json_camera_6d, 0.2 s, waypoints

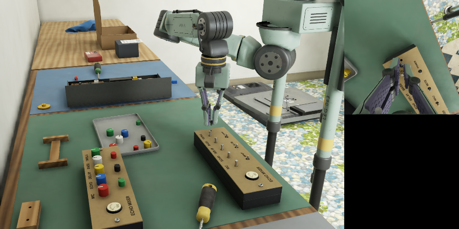R 106 8 972, 1 92 40, 97 8 -21, 7. Base. Camera 487, -1 -92 -40
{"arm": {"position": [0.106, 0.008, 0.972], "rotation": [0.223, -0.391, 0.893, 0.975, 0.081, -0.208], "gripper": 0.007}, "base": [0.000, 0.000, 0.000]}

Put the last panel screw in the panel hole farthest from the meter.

{"arm": {"position": [0.106, 0.014, 0.975], "rotation": [0.223, -0.390, 0.893, 0.975, 0.082, -0.208], "gripper": 0.000}, "base": [0.000, 0.000, 0.000]}
